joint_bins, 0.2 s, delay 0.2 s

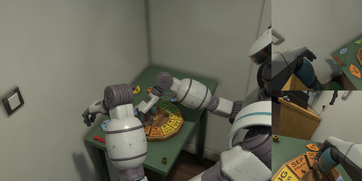R joints 36 19 -12 106 53 -85 -33, 650 -116 69, 1 12 -99, 52 85 10, 0, tips 22 43 153, 25 71 155, 9 56 79. L joints 58 27 -19 122 28 -112 32, 673 188 315, 0 0 -100, -100 0 0, 119, tips 21 14 152, 30 -130 154, 6 -130 154. Torso joints 511. Base. Camera 45 870 1205, 43 -66 -62, -86 -50 -8

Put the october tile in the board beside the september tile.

127 128 128 128 127 129 128 0 128 128 128 128 128 128 128 128 128 128 128 128 128 128 128 128 255 128 128 128 128 128 128 128 128 128 128 128 128 128
